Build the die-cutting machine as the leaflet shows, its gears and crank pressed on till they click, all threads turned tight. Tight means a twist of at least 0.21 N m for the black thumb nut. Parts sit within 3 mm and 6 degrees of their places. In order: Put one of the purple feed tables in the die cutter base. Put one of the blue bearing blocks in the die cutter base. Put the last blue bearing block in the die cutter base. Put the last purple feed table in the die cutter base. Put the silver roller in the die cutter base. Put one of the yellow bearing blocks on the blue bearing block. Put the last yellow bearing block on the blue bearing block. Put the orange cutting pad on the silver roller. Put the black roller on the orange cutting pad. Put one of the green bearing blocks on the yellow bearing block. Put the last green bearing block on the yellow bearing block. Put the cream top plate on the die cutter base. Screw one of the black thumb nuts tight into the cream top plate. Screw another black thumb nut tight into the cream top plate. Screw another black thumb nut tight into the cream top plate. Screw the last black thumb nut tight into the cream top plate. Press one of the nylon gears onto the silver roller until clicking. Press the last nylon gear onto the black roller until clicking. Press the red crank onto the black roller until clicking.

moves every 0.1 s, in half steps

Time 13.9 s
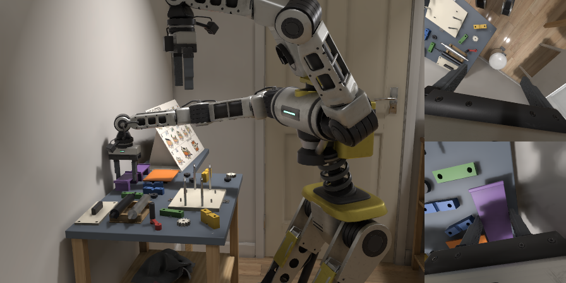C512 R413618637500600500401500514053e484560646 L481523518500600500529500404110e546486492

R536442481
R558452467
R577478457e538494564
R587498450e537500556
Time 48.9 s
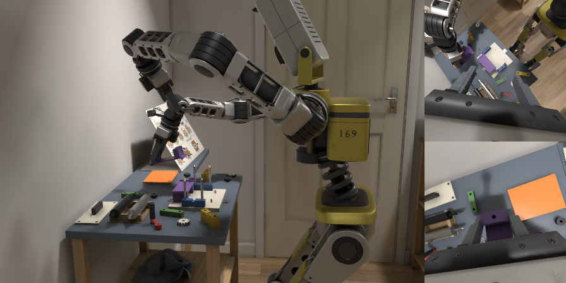C512 R443597629461592505523505597049e522561668 L467541567535579551555527421076e499504491

R536492465452536464500 L492544478531446459500e504572410
R535498464452536464500 L490546481530446457500e511574414
R534500465454536465500 L487550487530444457500
R534500465454538465500 L487556503529446459500
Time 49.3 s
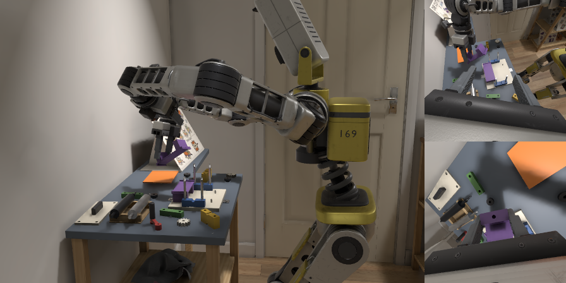C512 R450596621483596479552527581049e521563665 L465552564529553580588518456076e502519473

R532500464452536464500 L489564522527448460500
R532498464451536465500 L493568543525456466500
R531496466453536466500 L497566560517468476500
R529494464454536465500 L504560573509482486500e468522526
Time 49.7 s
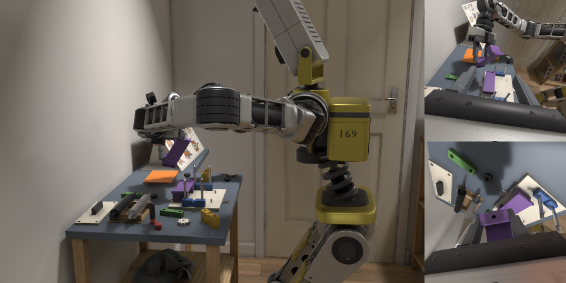C512 R457595613497586448579534551049e523570665 L464566574514535593599500485076e501530468

R528494463452536464500 L508552582504492495500e458512545
R528494466451536465500 L508544576
R527492468453536466500 L507532560
R525490466453536466500 L505520538
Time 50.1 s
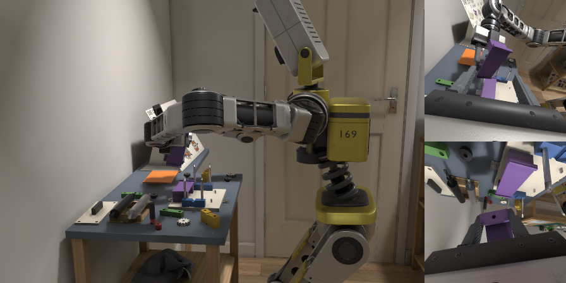C512 R462594606498563422596524516049e529580667 L466574588513534593599499487076e493533477

R525490466451536465500 L502508517
R521492471454534468500
R517492476462528471500
R514494483472520480500
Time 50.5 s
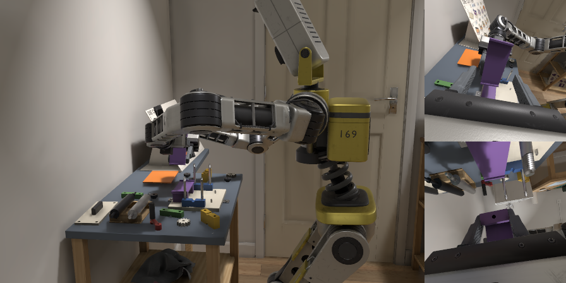C512 R467592600489537408599502489049e539591668 L466575590512534593599500487076e492534478

R506498492486510491500
R501500498
hold
hold
L503504515
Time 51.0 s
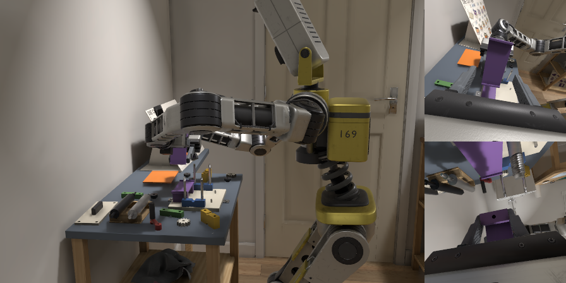C512 R467592599487534407599500487049e541593668 L466575590512534593599500487076e492534478

L504508529
L505510541498498499500
L504512542
L505510538
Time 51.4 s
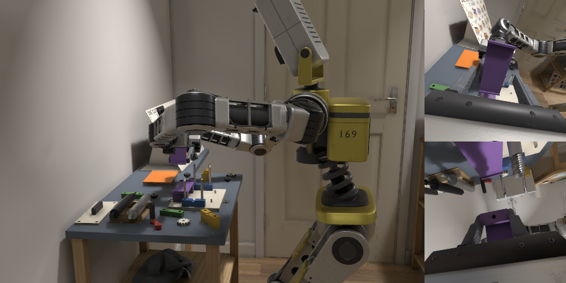C512 R467592599487534407599500487049e541593668 L467577597512535593599499488076e489534484

L503510531
L504508524
L502506520
L501504511
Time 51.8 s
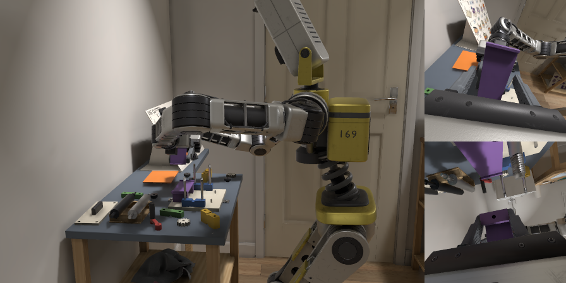C512 R467592599487534407599500487049e541593668 L468579603512535593599499488076e487536489

hold
hold
hold
L500500500500500500460
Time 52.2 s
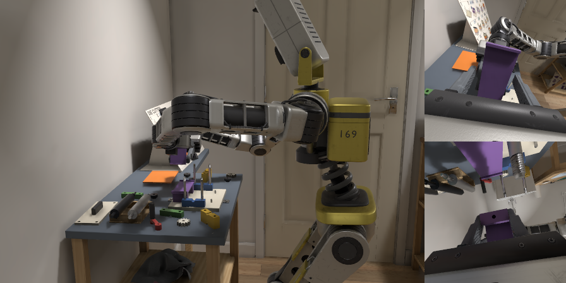C512 R467592599487534407599500487049e541593668 L468579603512535593599499488076e486536489

L500500500500500500460
L500500500500500500460
L500500500500500500490
L500500500500500500490
L500500500500500500490
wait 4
R500500500500500500526
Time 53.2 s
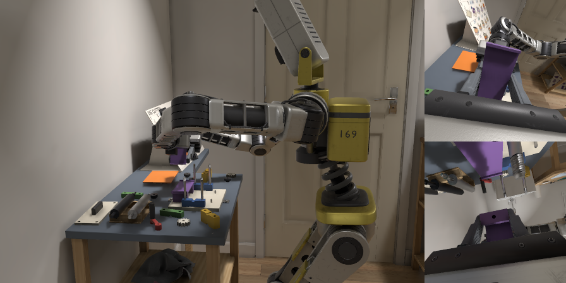C512 R467592599487534407599500487049e541593668 L468579603512535593599499488053e486536489

hold
hold
hold
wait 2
R503494513
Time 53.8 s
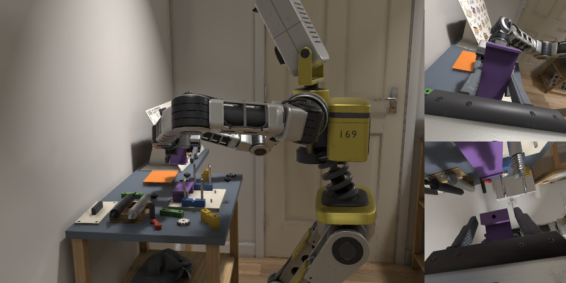C512 R467592599487534407599500487075e541593668 L468579603512535593599499488053e486536489

R504486537
R509472562
R512456580502498501500
R525452590509490505500 L510502500489500501500
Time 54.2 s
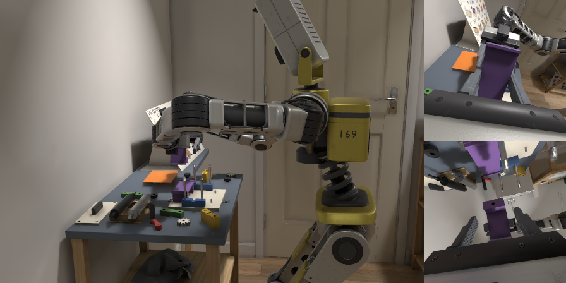C512 R469586611488535407599501487075e543590673 L468579603512535593599499488053e486536489

R539460594520480511500 L526510500469500503500
R556476595530470517500 L540514502452502505500e518366566
R572494595541460523500 L548518498442502507500e537342597
R579508593548452527500e524444546 L551518495438500509500e559346621
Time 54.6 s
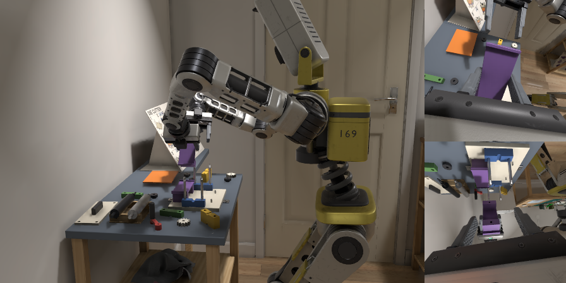C512 R480581631501553415599513509075e547579683 L475582603511561578599499487053e490512501

R582512593550450528500e540428556 L549518494436500509500
R582512596551450529500e553414559 L548516492436500509500
R581512597551450529500e565412553 L550514492437500508500e596426638
R578510597550450528500e569428541 L550520489437500508500e583462623
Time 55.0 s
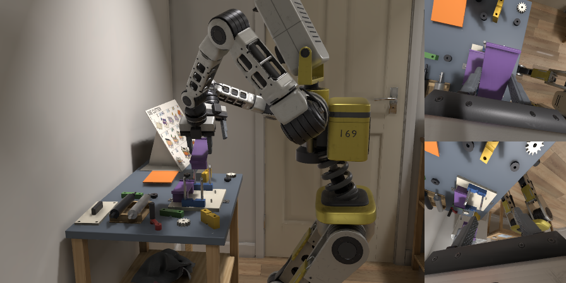C512 R500583654513584448581521555075e558562694 L487586601505593536599500487053e509489530

R575508598550450528500e574450530 L549530491437502508500e565492610
R572508598550450528500 L542548493445500507500e535516593
R571506597550450528500 L531566494462500505500e504534573
R561504584545456524500 L519580495477500502500e478544552
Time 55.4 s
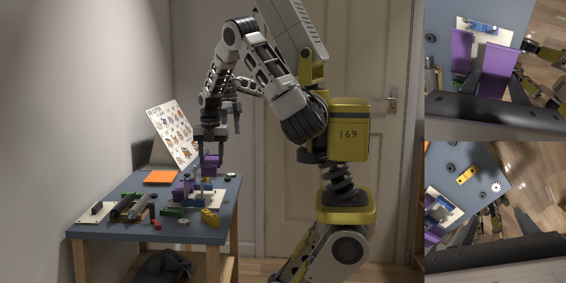C512 R516585674506599486552509585075e576553699 L495598599500600502599500487053e518491550

R546500564534466518500 L508582499e462548534
R528500541522480511500 L502574501e459546518
R513500519509492505500 L500556500e467538509
L500536500e476526504
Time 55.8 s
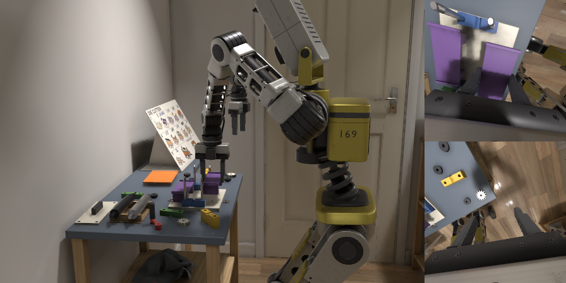C512 R521585682500600500540500592075e588549700 L495612599500600500599500487053e510500556

L500518500e486514499
L500506500e491506498
hold
L500500500
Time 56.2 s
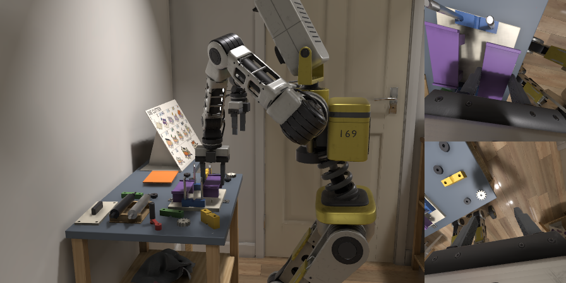C512 R521585681500600500540500591075e588548700 L495613599500600500599500487053e508502556

hold
hold
L499508504
L501518508497502500500e491520511
L501522506e488522508
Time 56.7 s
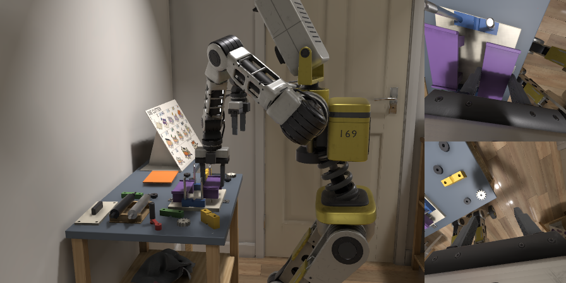C512 R521585681500600500541500591075e588549700 L495615600500600499599500487053e507504557

L500518503e489516504
L500514500e490512500
L500512500e490512500
L500508500
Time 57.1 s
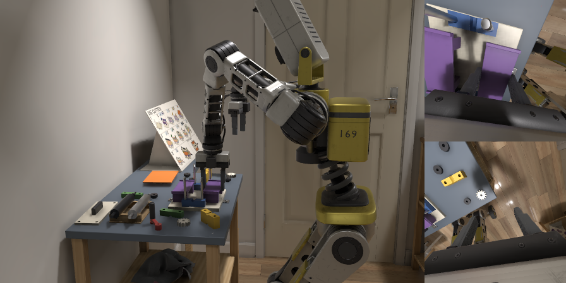C512 R521585681500600500541500591075e588549700 L495619601500600499599500486053e505508557

hold
hold
L500500500500500500510
L500500500500500500509
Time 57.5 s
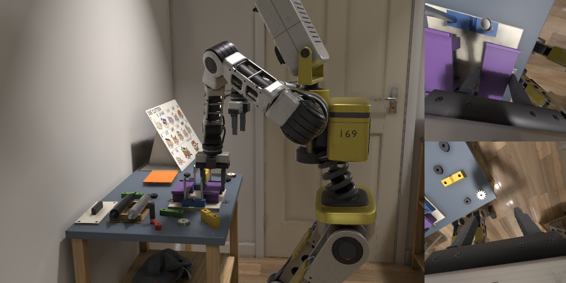C512 R521585681500600500541500591075e588549700 L495619601500600499599500486063e505508557

hold
hold
L500490500
L500472500e494488479
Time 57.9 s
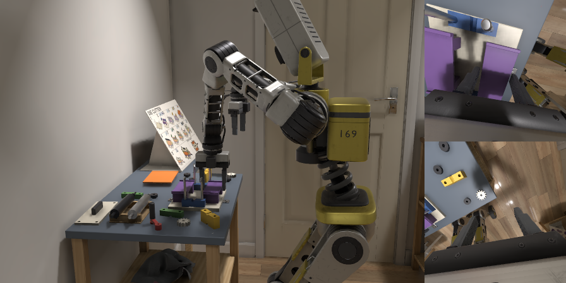C512 R521585681500600500541500591075e588549700 L495618601500600499599500486062e505507557

L497448497e486482457
L491430495e480478442
L473424486e475484430
L445430473e473490426
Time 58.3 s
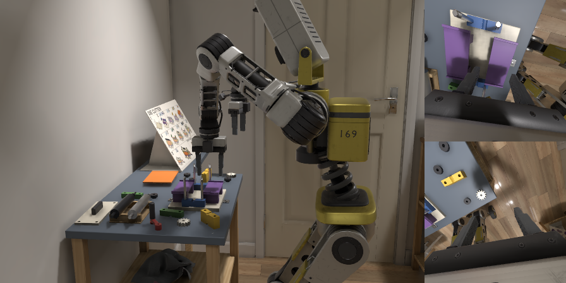C512 R521585681500600500541500591075e588549700 L491603599499600499599500486062e501503545

L424450461e471502432
L412472456e461522431
L406490451500500500500e452544429
L404494450e455552432
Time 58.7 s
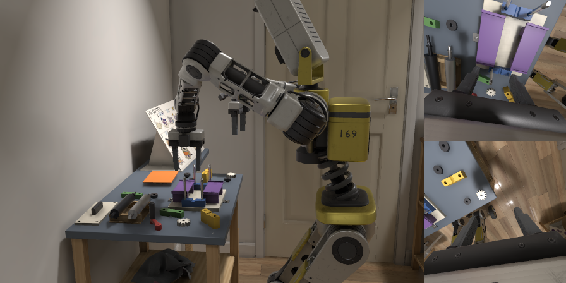C512 R521585681500600500541500591075e588549700 L472597589500600499599500486062e492508530

L404494450e466548444
L403494451e478538461
L404496453502500501500e480540468
L404500453e480544474
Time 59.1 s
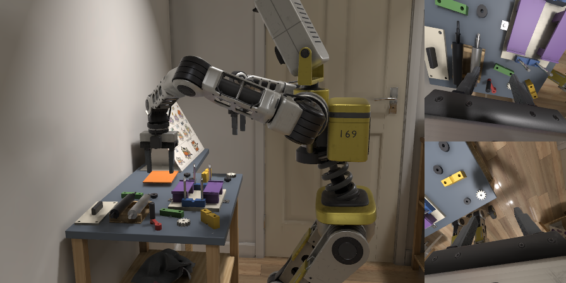C512 R521585681500600500541500591075e588549700 L451596579500600500599500486062e486517520

L413518455
L428548462500500500500
L452564476
L478562489
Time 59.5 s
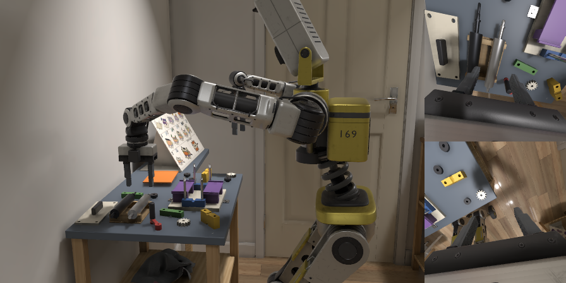C512 R521585681500600500541500591075e588549700 L438606572500600500599500486062e482528519

L494542498
L500518500
hold
hold
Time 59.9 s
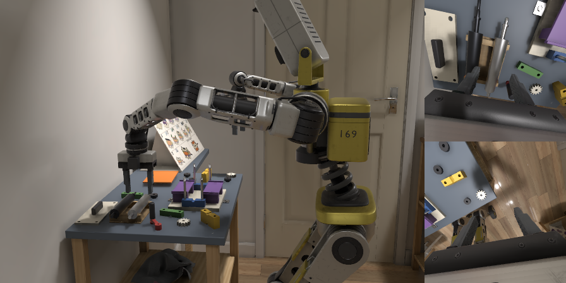C512 R521585681500600500541500591075e588549700 L438610572500600500599500486062e482531520

L500518500500500500484
L498536499e494530498
L498546499500498500500e493540496
L498542499e494532501
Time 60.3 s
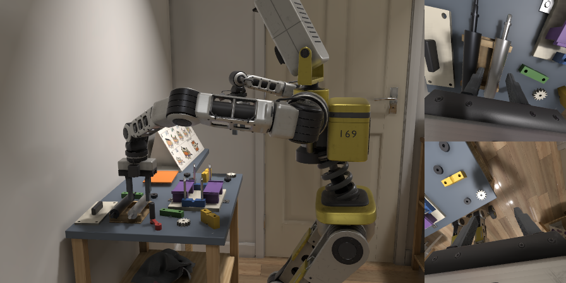C512 R521585681500600500541500591075e588549700 L437617572500600500599500487046e481536520

L500534500e497520503
L502524501e498512506
hold
L500504500
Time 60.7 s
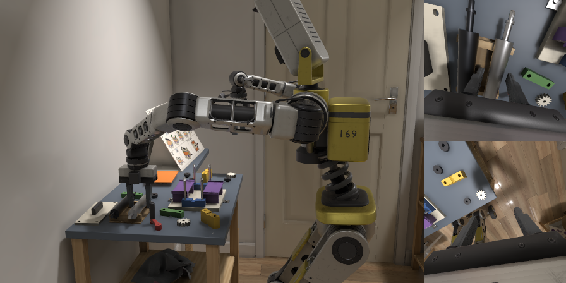C512 R521585681500600500541500591075e588549700 L438622572500600500599500487046e480539520

hold
hold
L500500500500500500460
L500500500500500500460
L500500500500500500471
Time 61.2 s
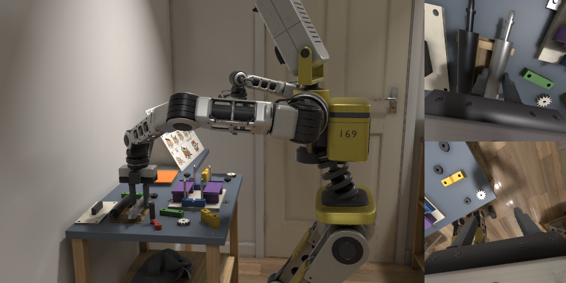C512 R521585681500600500541500591075e588549700 L438622572500600500599500487029e480539520

hold
L500490500
L500470500
L502444501
L503420503
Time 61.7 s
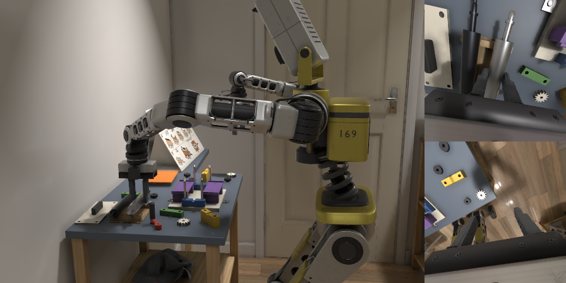C512 R521585681500600500541500591075e588549700 L438616572500600500599500487029e481536519

L509404508
L523400516
L538410526
L554422539
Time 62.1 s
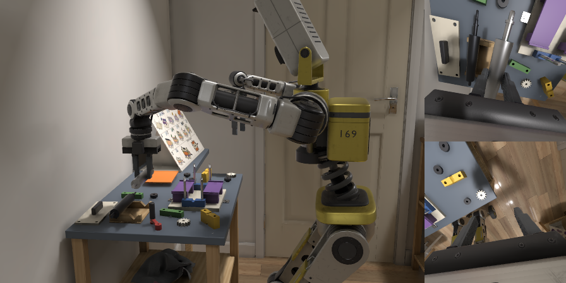C512 R521585681500600500541500591075e588549700 L442597575500600500599500487029e483525517

L567440547e517452514
L578460553e516458521
R500500500 L582478557e514468527
L584488558e512476530
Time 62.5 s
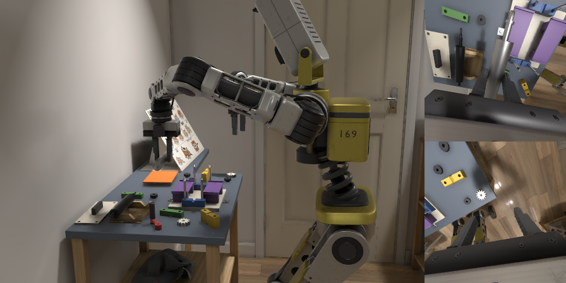C512 R521585681500600500541500591075e588549700 L458588586500600500599500487029e486516521

L584496558e511480537
L584502558e511484543
L578520553e509494546
L566546546e503510547
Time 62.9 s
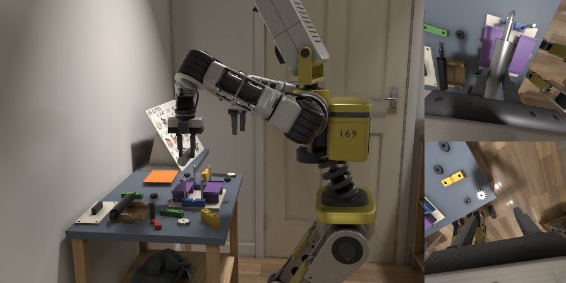C512 R521585681500600500541500591075e588549700 L476589598500600500599500487029e489513530

L546572532e497526542
L523588516e492538532
L508584506e489540522
L502564501500502500500e490534515
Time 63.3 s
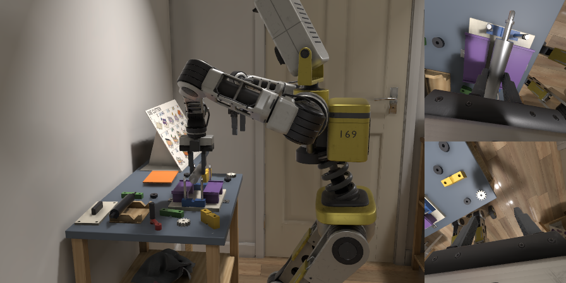C512 R521585681500600500541500591075e588549700 L482607602500600500599500487029e487520537

L500538500e495518509
hold
hold
hold
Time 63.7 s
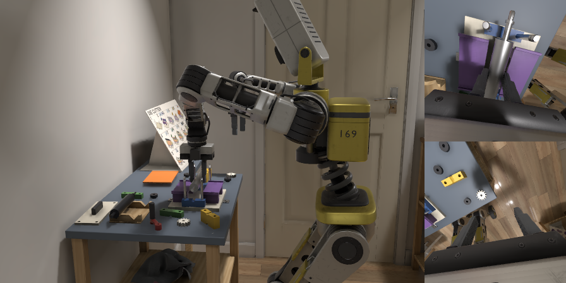C512 R521585681500600500541500591075e588549700 L482612602500600500599500486029e487523539

hold
L498506499501500511500
L498514499503500521500
L500516500503500521500
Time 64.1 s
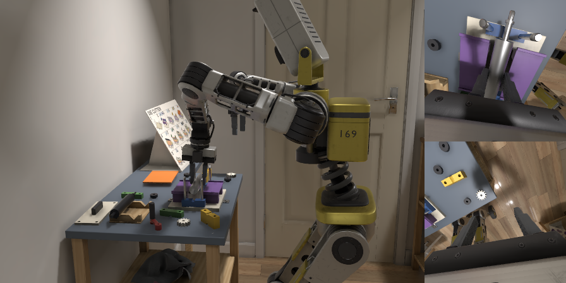C512 R521585681500600500541500591075e588549700 L482614602490600502599510486029e488521540

L498512499501498514500
L503508500501500508500
L506504499500500503500
L506502499498500493500
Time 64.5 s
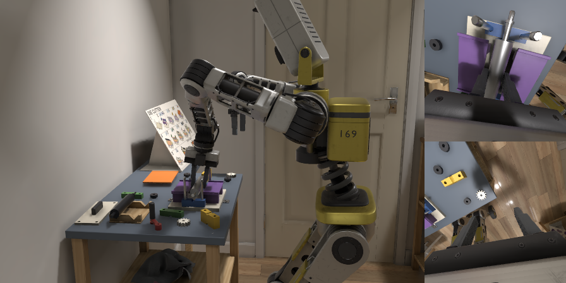C512 R521585681500600500541500591075e588549700 L483616602486599502598515487029e489520542

L504504498497500485500
L503510500498500480500
L500516500498500480500
L500520500499500486500
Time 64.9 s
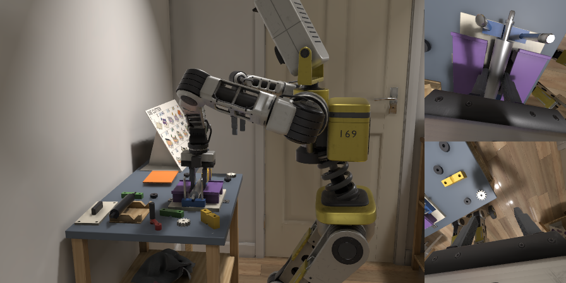C512 R521585681500600500541500591075e588549700 L483619602499600500599501487029e486526540

L500520500
hold
hold
hold
L500502500500500500510
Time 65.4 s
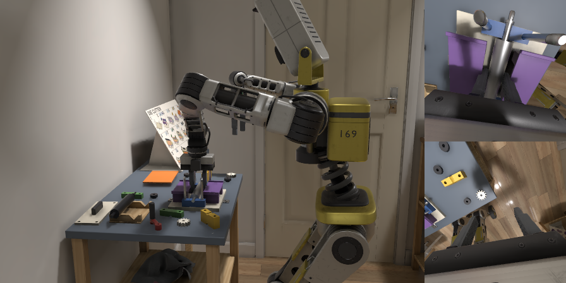C512 R521585681500600500541500591075e588549700 L483621602500600500599500487029e486528540

hold
L500500500
L500496500
L500484500
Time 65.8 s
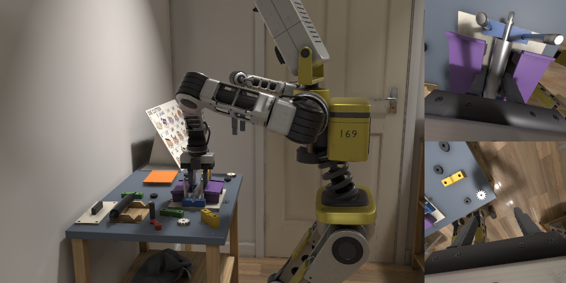C512 R521585681500600500541500591075e588549700 L483619602500600500599500487038e486527540

L500472500500500500493
L500460500
L502442494500498500500
L504428483500494500500
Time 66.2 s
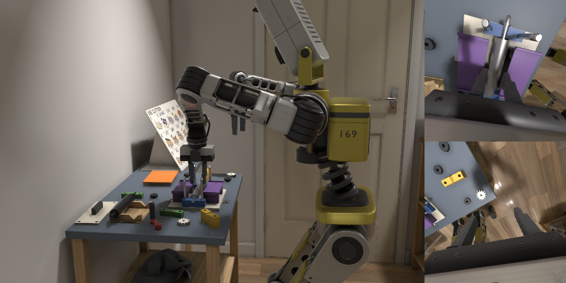C512 R521585681500600500541500591075e588549700 L483611602500600500599500487031e487523538

L508428455500482500500e512442450
L517442429500472500500e515440432
L521464408500464500500e515450419
L523486400498460499500e517460416
